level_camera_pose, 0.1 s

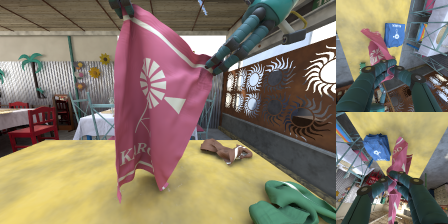R 104 -59 260, -61 73 32, -14 30 -94, 0, tips 0 -5 145, 12 2 147, -12 1 147. L -91 -172 267, 18 87 46, -4 -46 89, 0, tips 0 2 144, 12 2 145, -12 -4 147. Base. Head 0 10. Camera 1099, 0 17 98, 100 0 0
R526485315439573532486530406000t500500500i500500500m500500500 L477457317518587546496454589000t500500500i500500500m500500500 B500500500 E500500

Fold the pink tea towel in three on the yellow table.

R528480315450578537488535407000t500524485i500479488m500480488 L475458317517587546496454589000t500478486i500516491m500522488
